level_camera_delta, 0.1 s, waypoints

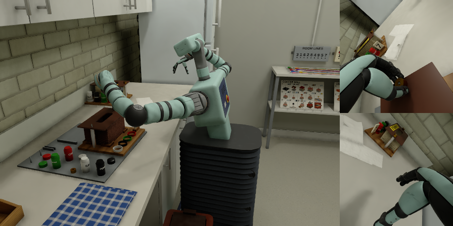R 74 447 1845, 0 100 0, -95 0 30, 81, tips 13 -10 103, 18 89 104, 3 90 105. L -297 499 1303, 0 100 1, -1 1 -100, 15, tips 15 -25 105, 20 -53 105, 5 -54 105. Base. Camera 640, 0 38 93, 100 1 0

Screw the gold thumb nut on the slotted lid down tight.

R500500500500500500500t500500500 L500500500499434500504t500502500i500498500m500497500 B500500500
